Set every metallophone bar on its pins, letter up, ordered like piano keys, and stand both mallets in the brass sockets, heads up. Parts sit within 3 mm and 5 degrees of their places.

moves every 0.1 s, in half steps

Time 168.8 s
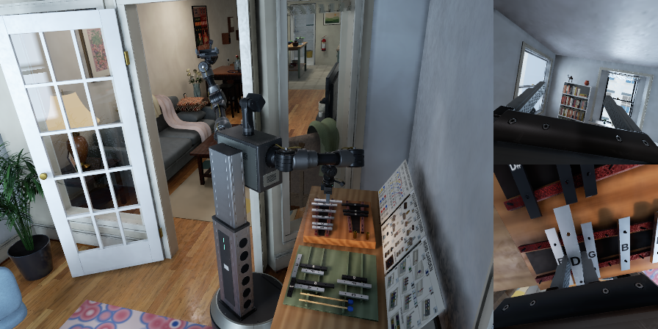C524 R608785728500600499475499403021e626689675 L433554813498467406400503501110e437638839

R491518608
R494532581
R495544546
R497540516
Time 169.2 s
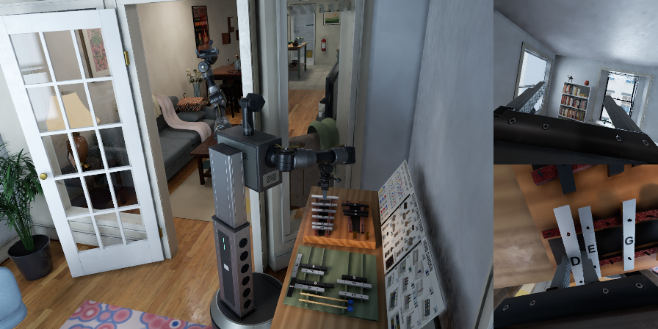C524 R607790746500600499475499403021e620693692 L432554813498467406400503501110e437638839

R498524499
hold
hold
hold
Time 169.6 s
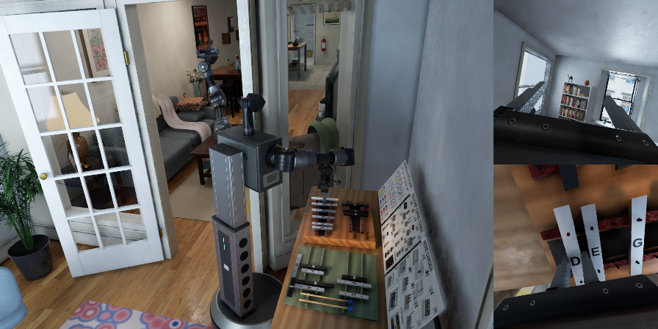C524 R607793746500600500475500403021e619695692 L432554812498467406400503501110e437638839

hold
R497506497
R497510497
R497512497
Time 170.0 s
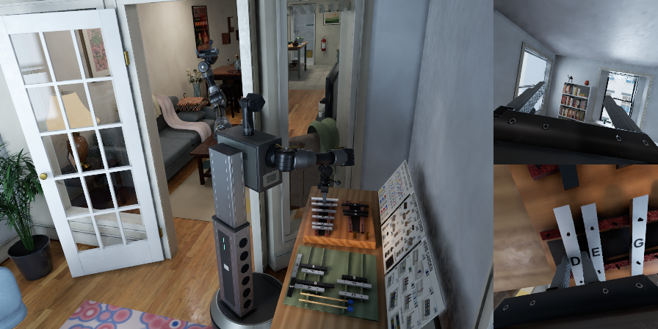C524 R607794746500600500475500403021e619696692 L432554813498467406400503501110e437638839

R496512498
R496512498
R496514498
R497512497
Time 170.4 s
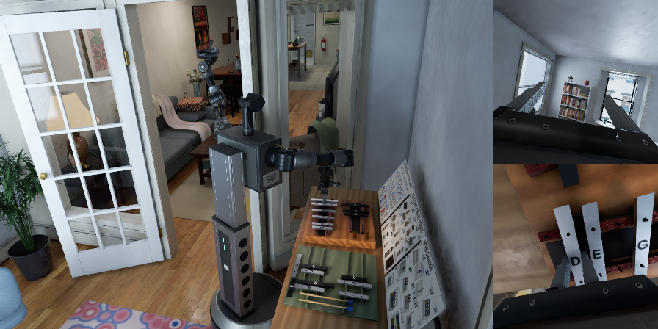C524 R607796746500600500476500403021e619698692 L432554813498467406400503501110e437638839

R497512497
hold
R496504498500498500500
hold
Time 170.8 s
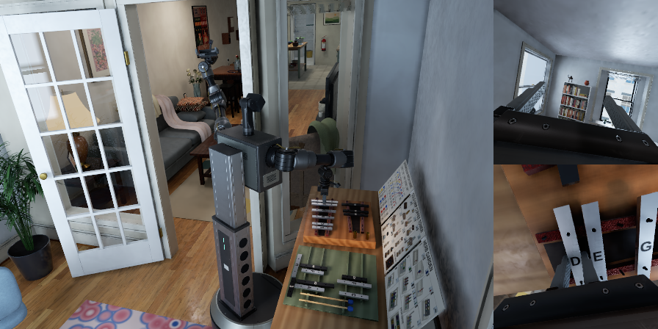C524 R607798746500600500476500403021e619699692 L432554813498467406400503501110e437638839

hold
hold
R496502498500500500510
R496502498500500500507
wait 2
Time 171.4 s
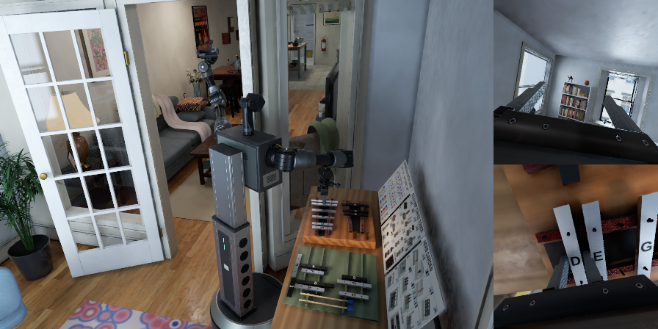C524 R607798746500600500476500403028e618699693 L432554813498467406400503501110e437638839

R499486497
R497458497
R494436484
R486434454
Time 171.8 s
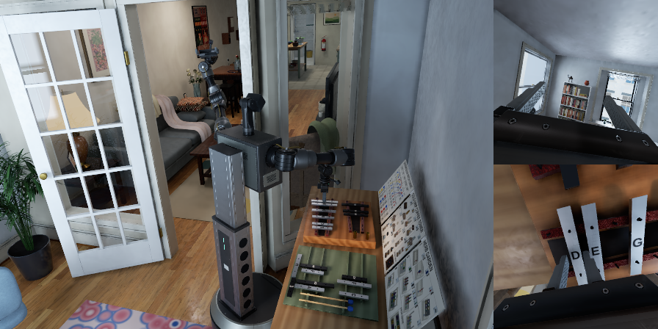C524 R607791745500600500476500403028e620694691 L432554813498467406400503501110e437638839

R478452422
R472476400e525484434
R468496385
R465504382
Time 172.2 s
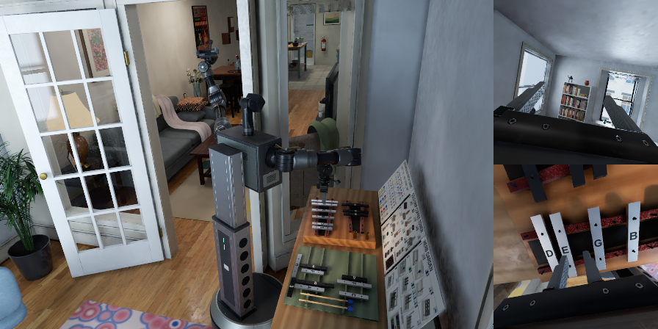C524 R602785728500600500476501403028e625690677 L432554813498467406400503501110e437638838

R466506384
R466506384
R466504384
R465504383
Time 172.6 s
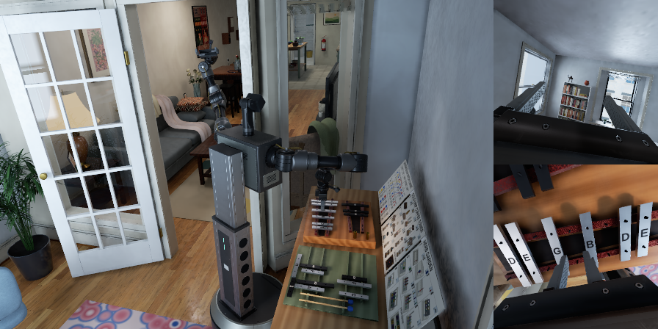C524 R596785706500600500476501403028e628692660 L432554813498467406400503501110e437638838

R465504383498500499500
R466504384e496502415
R472504382
R482504383
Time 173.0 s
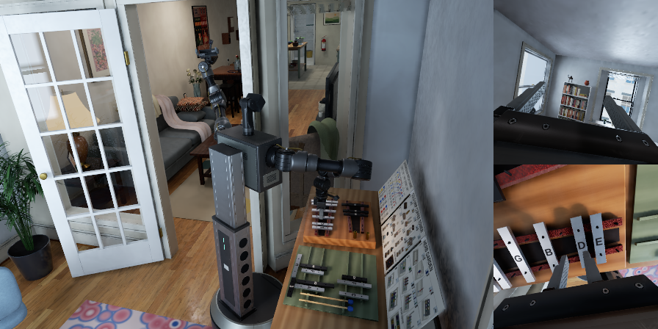C524 R590786683501600500476500403028e626694641 L432554813498467406400503501110e437638839

R495504384
R505504382
R507504381
R499504379
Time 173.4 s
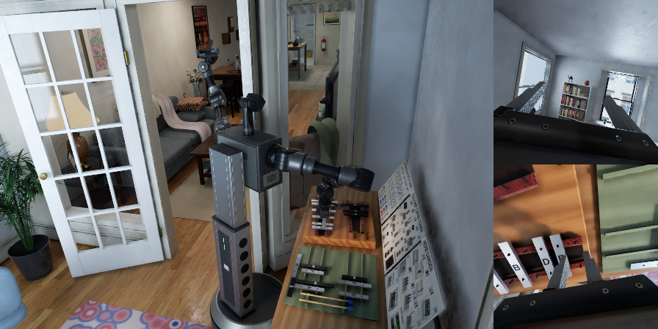C524 R590786660501600500476500403028e617692610 L433554812498467406400503501110e437638839

R488504381
R475504384501500498500
R462504389
R450504392
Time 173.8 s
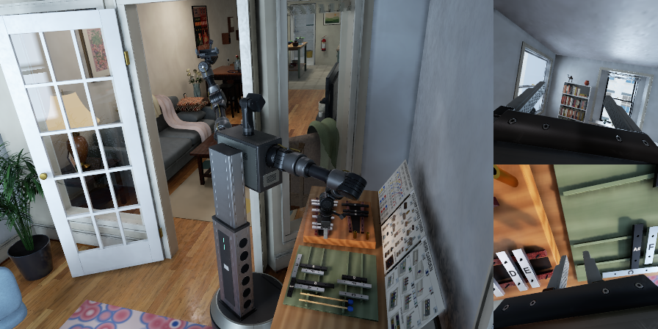C524 R586786637501600500476500403028e596684583 L433554812498467406400503501110e437638839

R437504395e403458424
R427506399e398464435 Le508506506
R429506405e390466442
R439504401501500498500e382466451
